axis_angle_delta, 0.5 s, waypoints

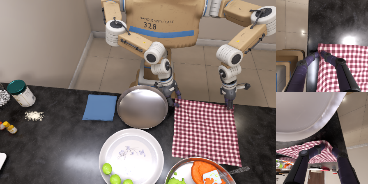R 477 112 30, 24 44 -86, -87 49 1, 0, tips 0 1 144, 0 13 149. L 460 360 32, 15 29 -95, 98 8 18, 0, tips 0 3 147, 0 -10 148. Camera 1024 -19 867, -58 -7 -81, -11 99 0

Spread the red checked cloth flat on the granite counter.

right position: -1.6 0.0 -1.1; rotation: -0.93 0.36 0.00 1.2; gripper: 0.0; thumb: 0.0 2.3 -1.5; index: 0.0 -4.3 -3.0
left position: -1.6 0.0 -1.2; rotation: -0.05 1.00 0.02 1.5; thumb: 0.0 -2.9 -1.9; index: 0.0 4.2 -2.9
